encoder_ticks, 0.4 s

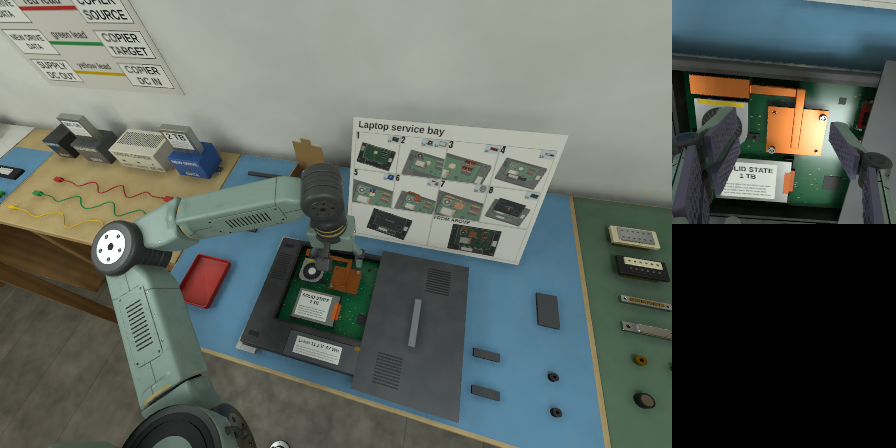R joints -51 103 73 119 71 99 104, 621 -74 947, 1 1 -100, 9 -100 -1, 78. Torso joints 618. Base. Camera 342 -226 1562, 50 25 -83, 28 -95 -12
1470,3220,2874,3397,2855,3170,3229,78,618,0,0,2048

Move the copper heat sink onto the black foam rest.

1493,3219,2869,3406,2848,3171,3250,78,618,0,0,2048
